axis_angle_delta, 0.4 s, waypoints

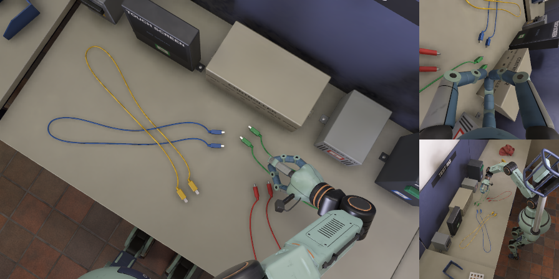R 530 -120 141, 12 77 -63, 83 27 49, 3, tips 0 -13 142, 7 4 140, -7 4 140. Base. Camera 391 -10 1184, 10 6 -99, 54 -84 0

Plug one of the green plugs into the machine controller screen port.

position: 6.1 3.3 -8.3; rotation: 0.63 0.21 -0.75 18.9; gripper: 2.8; thumb: 0.0 -0.9 0.4; index: 1.2 0.7 0.6; middle: -1.2 0.7 0.6
base: 0.0 0.0 0.0
